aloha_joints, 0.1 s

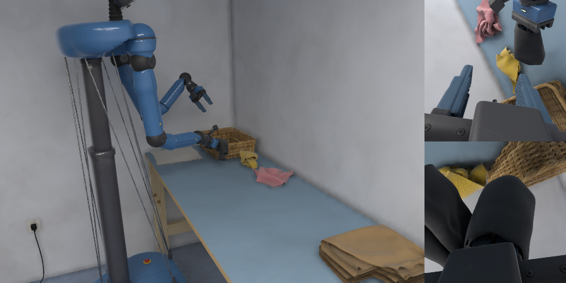R joints -27 0 83 -2 -18 -164, 571 32 155, 81 40 -42, -33 91 23, 8. L joints 5 15 119 43 -108 -132, 532 109 377, 31 -63 -71, -37 61 -70, 60. Torso joints 844. Base. Camera -389 -1885 788, 41 87 -28, 90 -44 -5
[0.085, 0.255, 2.072, 0.750, -1.877, -2.306, 0.63, -0.470, 0.001, 1.444, -0.028, -0.307, -2.855, 0.09, 0.844, 0.000, 0.000, 0.000]

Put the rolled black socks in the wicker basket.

[0.087, 0.257, 2.011, 0.750, -1.883, -2.329, 0.73, -0.492, -0.017, 1.463, -0.108, -0.306, -2.883, 0.00, 0.844, 0.000, 0.000, 0.000]
